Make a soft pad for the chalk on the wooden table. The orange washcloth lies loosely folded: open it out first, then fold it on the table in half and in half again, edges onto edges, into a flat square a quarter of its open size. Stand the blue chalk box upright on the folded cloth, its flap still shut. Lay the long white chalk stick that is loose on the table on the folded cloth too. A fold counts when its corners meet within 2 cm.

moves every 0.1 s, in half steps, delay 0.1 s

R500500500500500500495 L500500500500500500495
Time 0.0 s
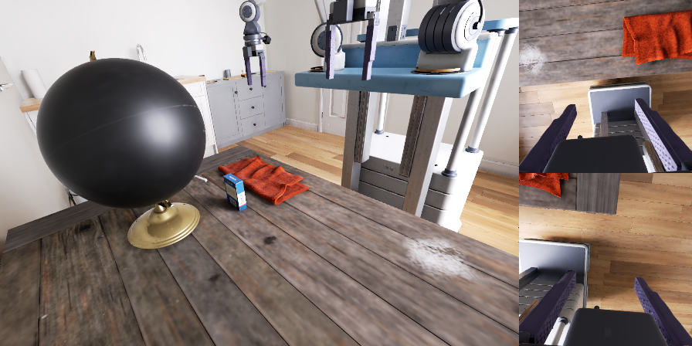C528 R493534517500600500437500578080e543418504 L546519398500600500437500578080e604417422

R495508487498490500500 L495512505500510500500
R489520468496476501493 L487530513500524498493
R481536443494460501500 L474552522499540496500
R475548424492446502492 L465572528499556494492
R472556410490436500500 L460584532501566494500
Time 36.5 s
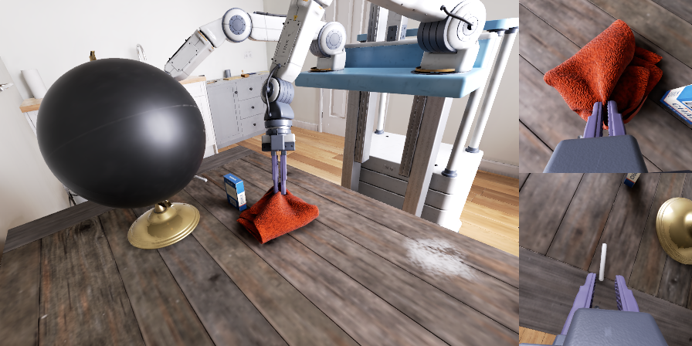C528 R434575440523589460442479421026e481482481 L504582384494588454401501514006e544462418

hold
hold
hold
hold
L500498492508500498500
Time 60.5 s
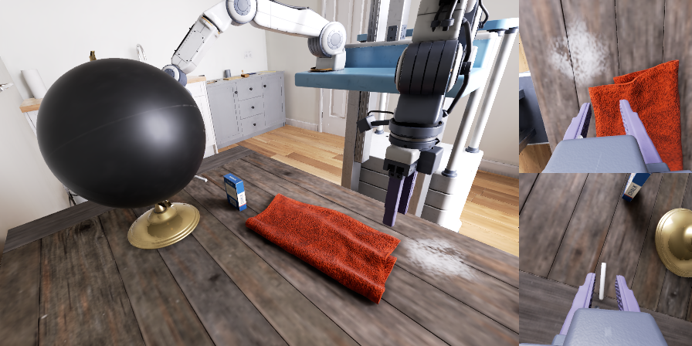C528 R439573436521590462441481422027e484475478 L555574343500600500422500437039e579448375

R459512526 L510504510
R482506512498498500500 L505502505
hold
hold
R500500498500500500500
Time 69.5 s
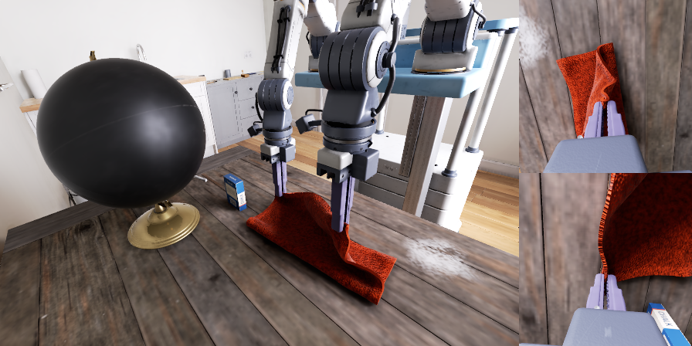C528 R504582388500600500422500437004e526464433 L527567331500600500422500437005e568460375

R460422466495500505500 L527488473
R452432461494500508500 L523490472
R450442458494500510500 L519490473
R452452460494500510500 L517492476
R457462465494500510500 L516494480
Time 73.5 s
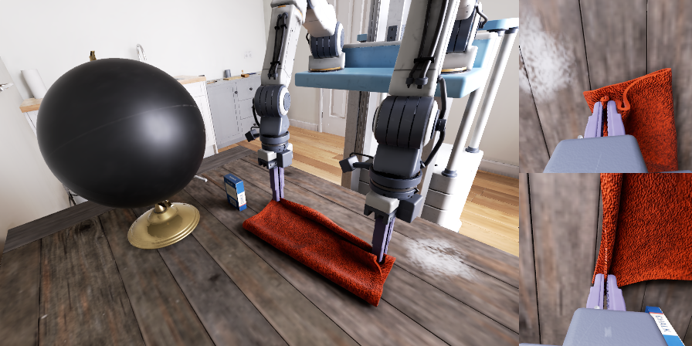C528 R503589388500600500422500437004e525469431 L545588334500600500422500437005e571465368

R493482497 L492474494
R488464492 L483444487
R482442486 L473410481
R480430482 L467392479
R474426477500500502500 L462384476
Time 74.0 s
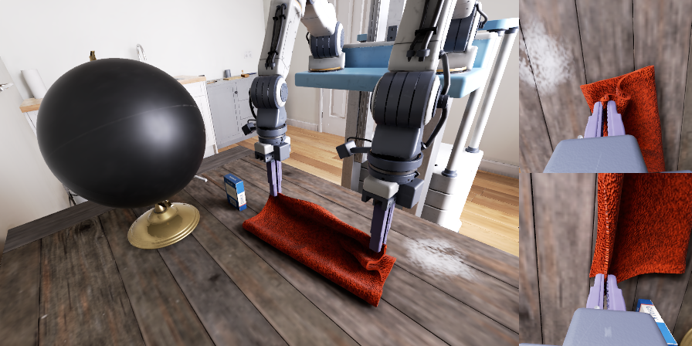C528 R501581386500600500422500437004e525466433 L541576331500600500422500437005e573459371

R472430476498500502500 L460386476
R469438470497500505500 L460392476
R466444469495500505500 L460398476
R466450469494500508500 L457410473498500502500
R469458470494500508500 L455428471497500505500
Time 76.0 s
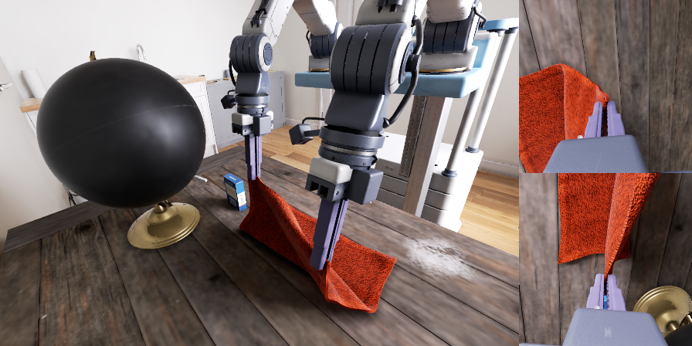C528 R490565375492599493422490438004e524463435 L513565312479596483425473440005e568467370

hold
hold
hold
hold
R503504503502498500500 L519510510503500495500
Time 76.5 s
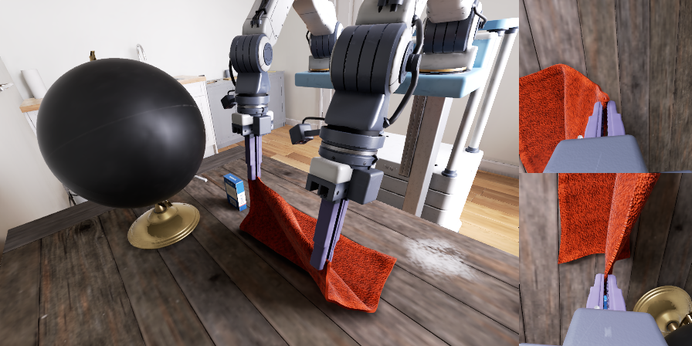C528 R490565375492599493422490438004e524463435 L513565312479596483425473440005e568467370

R506510509503498497500 L540518522506500490500
R511518514505500497500 L558528532511500485500
R514524517505500495500 L566532537513500485500
R519530520505500495500 L569536542513500485500
R522536524505500493500 L570536546513500485500
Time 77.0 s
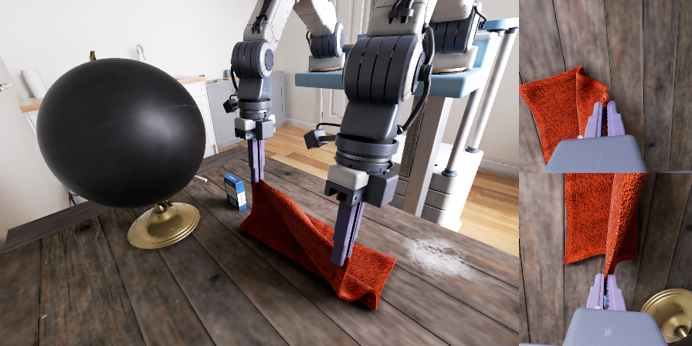C528 R492569378495600496422494437004e524464434 L524571318487599490423484438005e570464370

R524540525505500493500 L568536546511500485500
R527544527505500495500 L565538545509500486500
R527546527505500495500 L558540540508500488500
R526548525 L549540536506500490500
R526548523 L541542530505500493500
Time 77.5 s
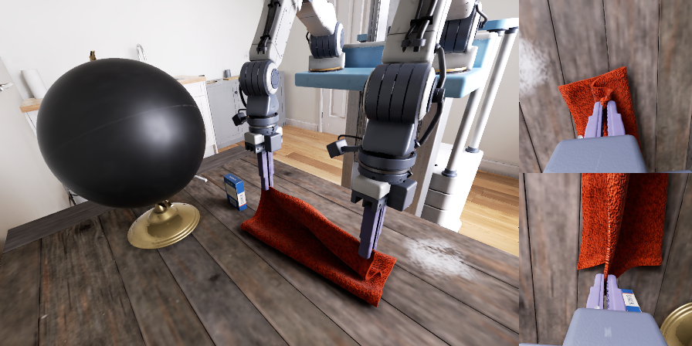C528 R498579383500600500422499437004e524466433 L538579328497600497422496437005e571463370

R523548521 L537542527503500495500
R523546521 L534542525503500495500
R521544520 L530538522
R515530513 L520526514502500498500
hold
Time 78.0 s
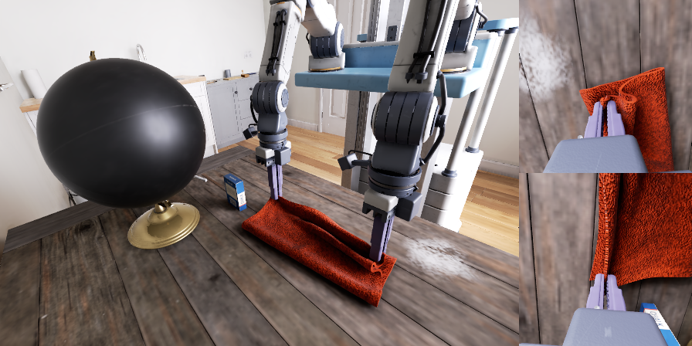C528 R503588388500600500422500437004e525469431 L545588333500600500422500437005e571465368

hold
R498500502
hold
hold
R497484495 L496476491
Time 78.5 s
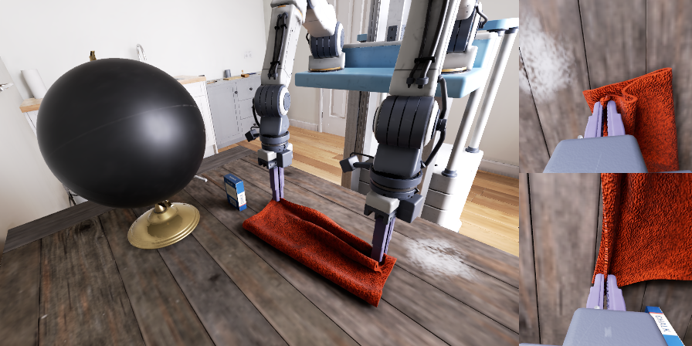C528 R503589388500600500422500437004e525469431 L545588334500600500422500437005e572465368

R495466485 L490448482
R492444475 L483414471
R491432469 L480396466
R486428464500500502500 L473390461
R481430461498500502500 L468392460
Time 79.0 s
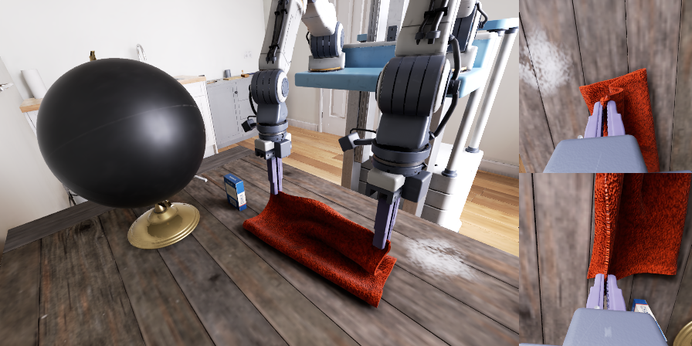C528 R501578382500600500422499437004e526465432 L542571328500600500422500437005e574457371

R474438459497500505500 L462400457
R470444458495500505500 L458408458
R468450456494500508500 L452424458498500502500
R468460460494500508500 L449446456495500505500
R475476471494500508500 L448488458492500510500
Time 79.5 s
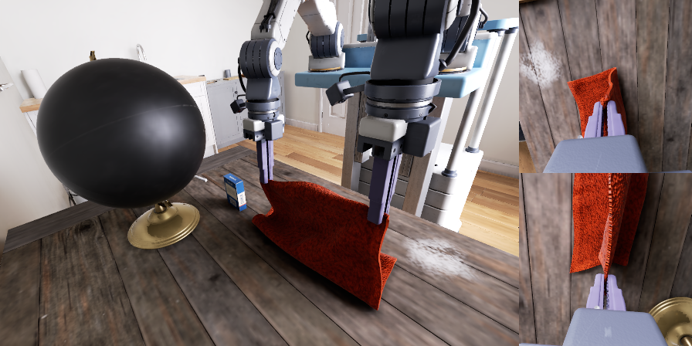C528 R495565373495600496422494437004e526465432 L532552319499600499422498437005e574457372

R482492482495500507500 L448526460487500515500
R485504489495500507500 L450552462486500518500
R488508490495500507500 L452560461484500520500
R492508494 L462560469486500518500
R498510500 L480556482489500513500
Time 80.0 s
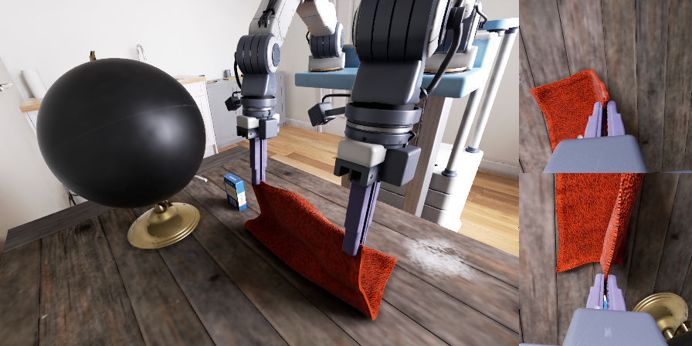C528 R492565370490599493423488438004e526466432 L521562310487599489423483438005e571466369

R507512511502500498500 L514544507497500503500
R515518523505500493500 L544534531503500495500
R523526530506500490500 L564530547510500490500
R526534533508500490500 L569534552511500485500
R528542533508500492500 L569540552513500485500
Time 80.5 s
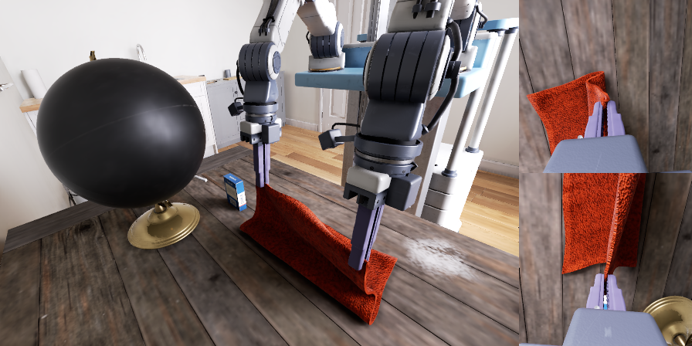C528 R495570374495600496422493438004e526466432 L530571316489599491423486438005e572464369

R528546533506500492500 L567542551511500485500
R527546531505498493500 L559544544510500488500
R525548529503498495500 L552546540508500490500
R525548527503500497500 L542546534505500493500
R524550525 L538546531503500495500
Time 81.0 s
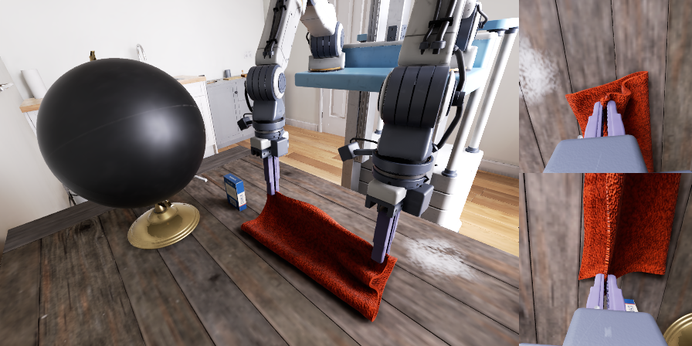C528 R501581381500600499422499437004e526468431 L542581326498600499422497437005e573463368

R524548523 L533546527503500495500
R521544520 L530542524
R514528515 L520528516
R506514509
hold
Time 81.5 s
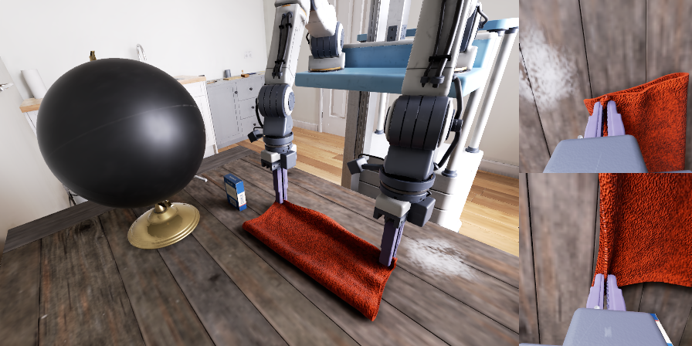C528 R505589385500600500422500437004e526471430 L548588331500600500422500437005e573466367

hold
hold
R497500503 L498500500
R495498505500500500518 L498500500500500500519
R495494505 L496494501
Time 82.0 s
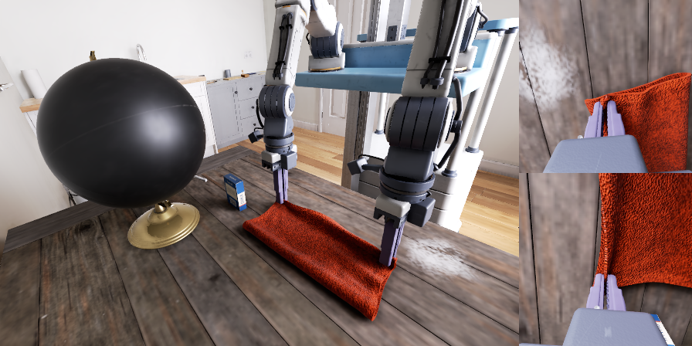C528 R505589385500600500422500437012e526471430 L548588331500600500422500437019e573466367

R496484501500500500511 L498484500500500500507
R498462500 L496464501
R495438505 L493446504500502500500
R478418519496498499500 L481432515500510500500
R459414536491494498500 L467430526500522500500
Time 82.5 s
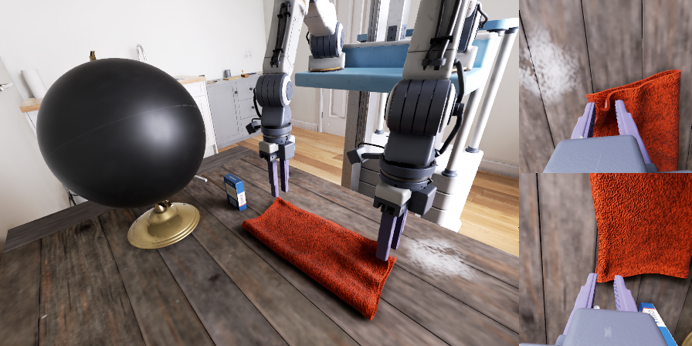C528 R503579386500600499422499437023e526463433 L546580332500600500421500438026e574460369

R432432554485490495500 L452448542500536498500
R416456566480488494500 L442470552500546500503
R406472574478488495500 L437486557500554500500
R403476577478488495500 L435490558500556500500
R403478577478486495500 L433490558500556500500
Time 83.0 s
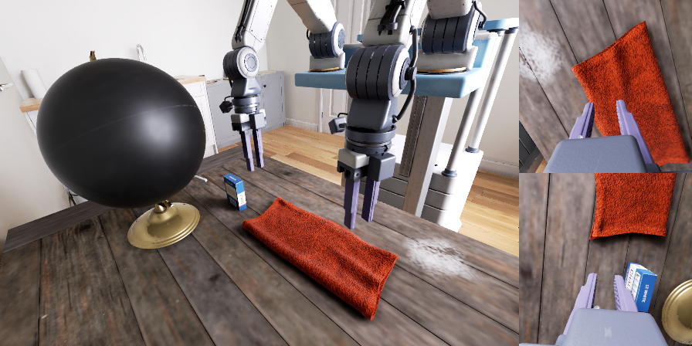C528 R486568401505599485428493431023e515452448 L534573343500600500405500469029e569454378

R401484578478486493503 L433492558500554500500
R402490575476486493500 L434494560502554500500
R400498576476486495500 L434498560502556500500
R402510575476486495500 L434502560500556500500
R404518577478486495500 L435502558500554500503
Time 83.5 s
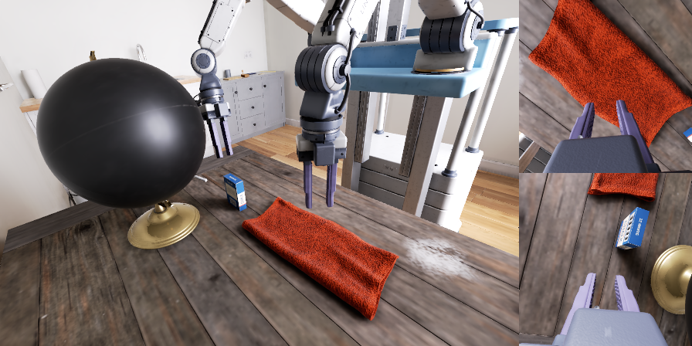C528 R463567418512594468434484426026e500454464 L519572356500600500401500512029e560456387

R404524577478486495500 L435504558500554500500
R404528575478486495500 L435504558500554500500
R404530575478486495500 L435506558500554502500
R408530574478488495500 L437504555502552502500
R420526565481490496500 L443504550502546500500
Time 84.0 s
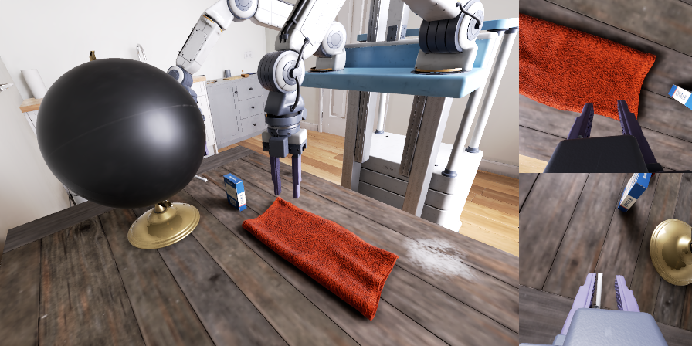C528 R442573434521587454441474423026e484472479 L504573369500600500414500552032e553460395

R434520554483492496500 L454502541500538500500
R460512533 L473502527500524500500
R481506517 L488502511
hold
hold
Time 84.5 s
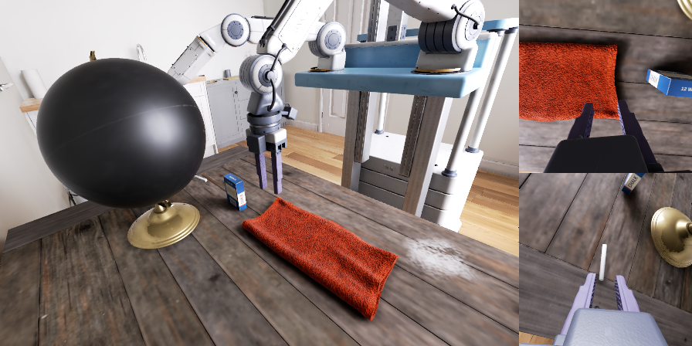C528 R433576442525582449443469423026e479485486 L498573375500600500425500566032e550463398

hold
hold
hold
R502500498
hold
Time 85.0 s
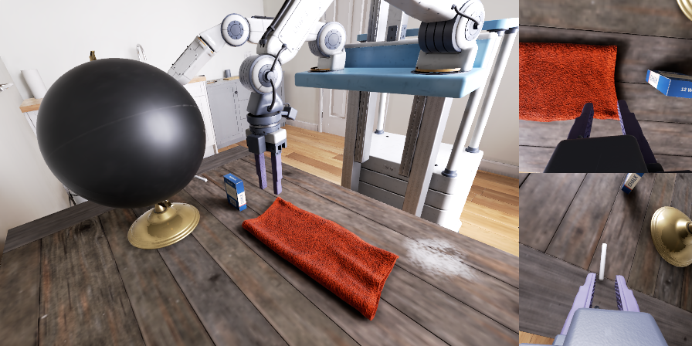C528 R433576442524582449443469424026e479485486 L498573375500600500425500566032e550463398

R502498498
hold
hold
R500500500
hold
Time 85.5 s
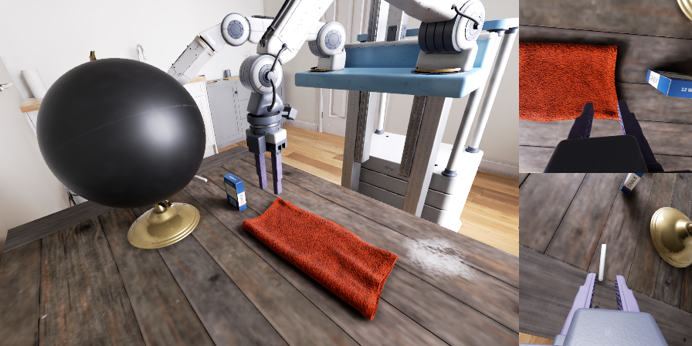C528 R433575441524582449443469424026e480485485 L498573375500600500425500566032e550463398

L498512502498498498500
L497536507492496494500
L496562511489494486500
L495580513486492483500
L494580512489492486500
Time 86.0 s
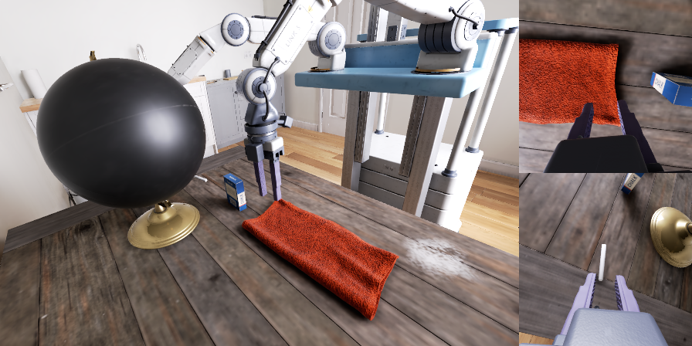C528 R433576441524582449443469424026e479485485 L497582376507600495423509563032e545471400

L495570507492496492500
L498548502
hold
L502508500500500500489
L503504497
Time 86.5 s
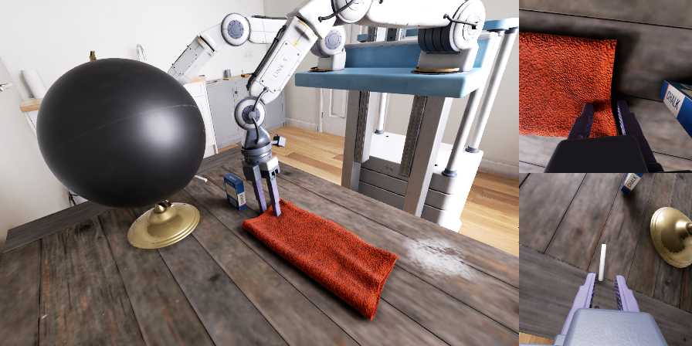C528 R433575441524582449443469424026e480485485 L497592377511599491422514561022e542480401

L507504496500500500490
L509504494
L509504494500500500494
L511504493502500500494
L509506496
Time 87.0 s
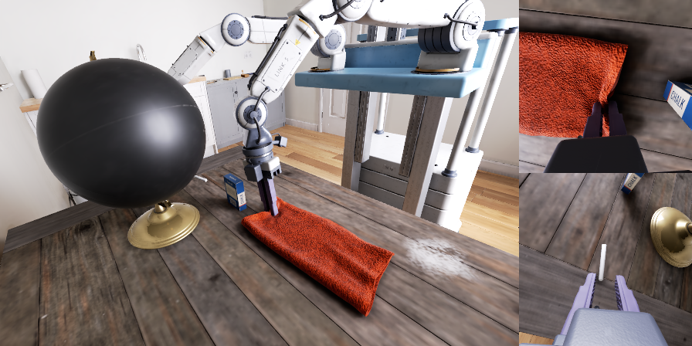C528 R433576442524582449443469424026e479485485 L498591376511599491422514561007e542480400

L507506496
L506506499500500500500
hold
hold
hold
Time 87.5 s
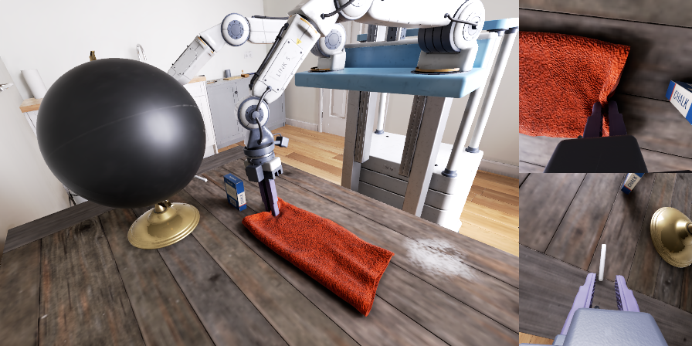C528 R433576441524582449443469424026e480485485 L498591376511599491422514561007e542479400

L508488492505502505500
L513470487511506512500
L519444477519508520500
L521428475524510525500
R500500500 L526424468527512529500
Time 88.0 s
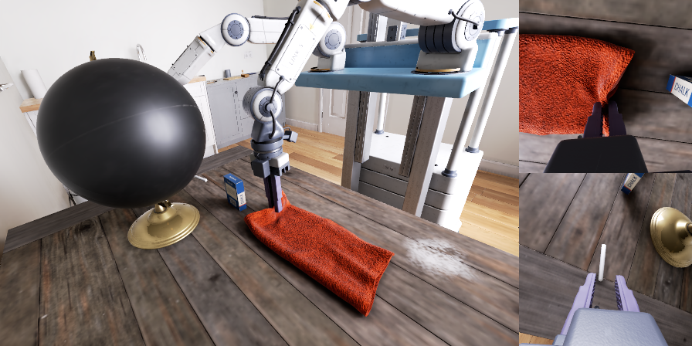C528 R433576441524582449443469424026e480485485 L501583372500600500424500565006e548468395

L529430463527514529500
L535442457527514529500
L540452452527514529500
L546460449528516526500
L545464447528516526500
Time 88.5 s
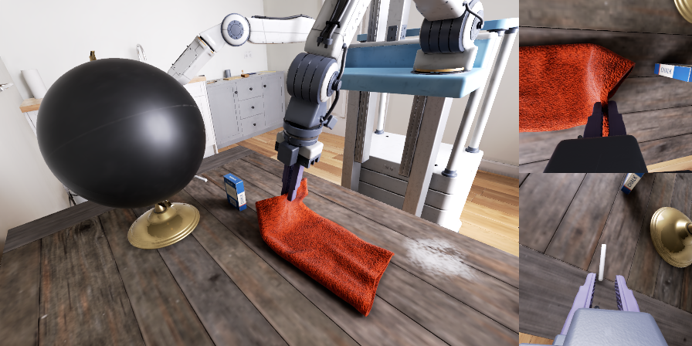C528 R433576441524582449443469424026e479485485 L509571363480595522434470569006e562458382

L539470452526514523500
L532476462520510518500
L519484477511508512500
L510492490505504505500
L502498498
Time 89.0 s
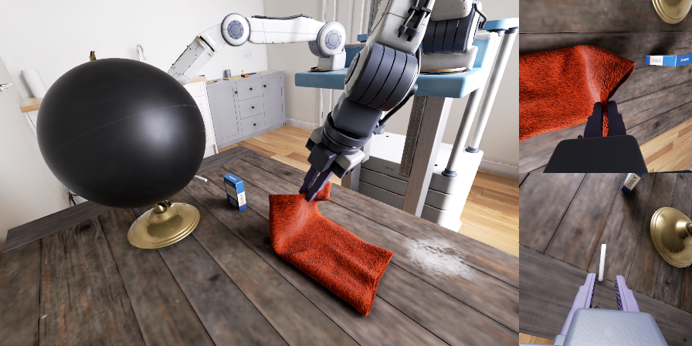C528 R433576441524582449443469424026e480485485 L516566355470588536445453569006e570460373

hold
hold
hold
hold
hold
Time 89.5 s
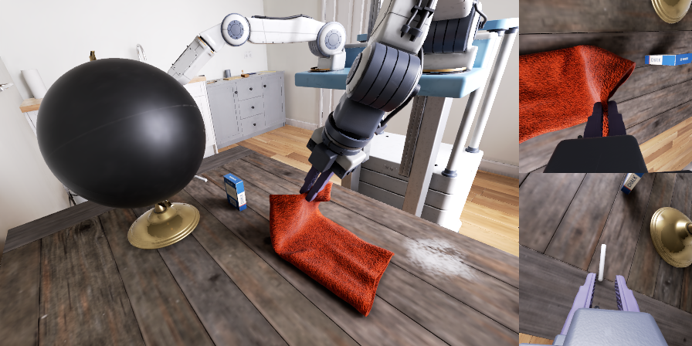C528 R433576441524582449443469424026e480485485 L516566355471588536444453569006e570460373

L507504486506490507500
L514508470511478514500
L523514448519466520500
L533518435524462523500
L548528430524474523500
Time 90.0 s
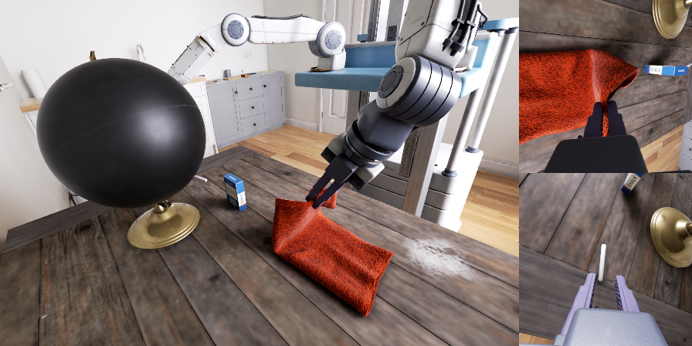C528 R433576441524582449443469424026e480485485 L519568348456581539439441554006e576464366

L561538433519492520500
L567546442511512514500
L566552455506524507500
L555554469500530500500
L543550482497532497500
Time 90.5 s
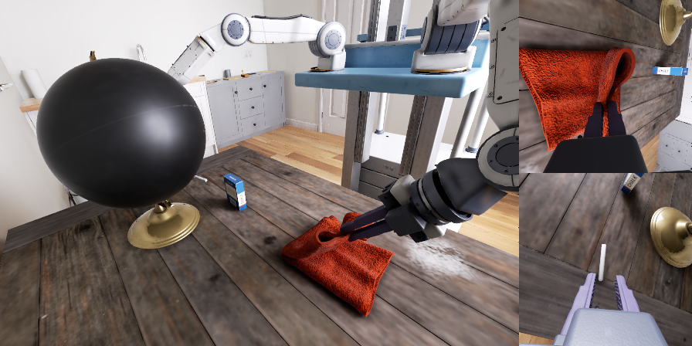C528 R433576441524582449443469424026e480485485 L533578335452573549449431552006e585482354

L527534492495522497500
hold
hold
hold
hold
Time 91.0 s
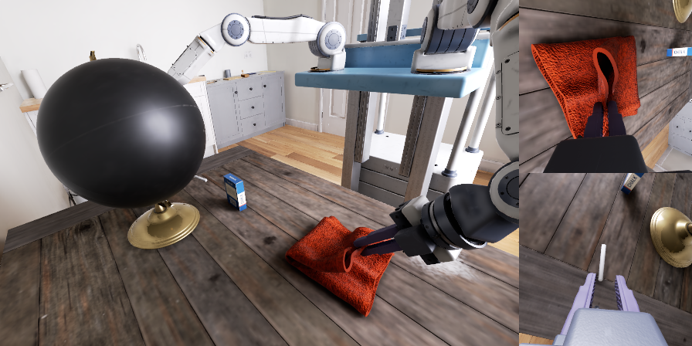C528 R433576441524582449443469424026e480485485 L536582334457574552453433558006e585488353

hold
L498500500
L496498501
L498498500500502500500
hold
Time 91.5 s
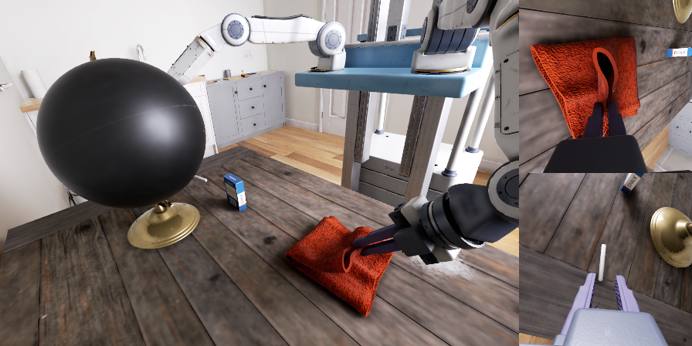C528 R433576441524582449443469424026e479485485 L536582334458574552453433558006e585488353

L500500500
hold
hold
L507506503
L513512505
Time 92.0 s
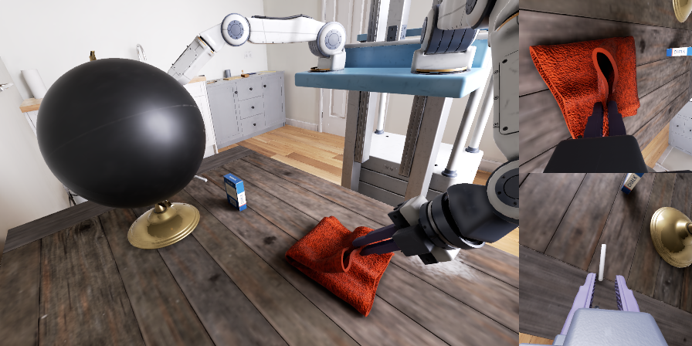C528 R433576441524582449443469424026e480485485 L536582334458574552454433558006e585488353

L513512505
L507506503500500500522
hold
L502496498500500500518
L508484490
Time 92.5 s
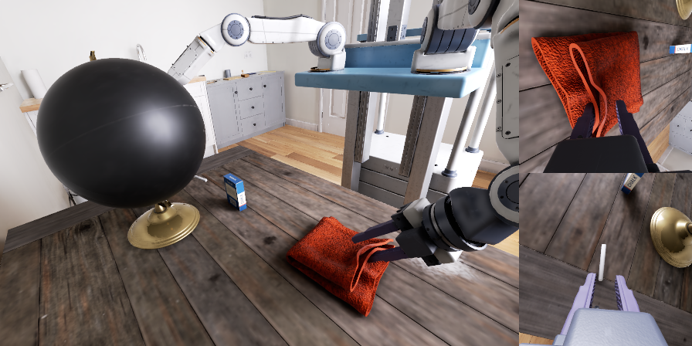C528 R433576441524582449443469424026e480485485 L537584335458574552454433558030e586488352

L516470480500500498503
L521456475492500494500
L519448477485500487503
L510450490472500477500
L498454502460500468503
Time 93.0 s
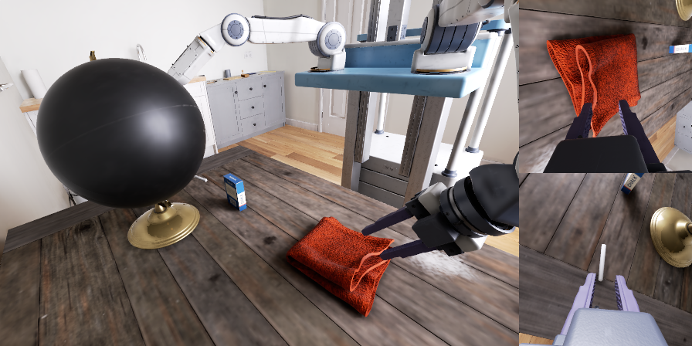C528 R433576441524582449443469424026e480485485 L541575331463581546449442563036e587477354

L494458510452500461500
L492458512452500460500
L494462508457500465500
L493468506465500473500
L497480503478502484500
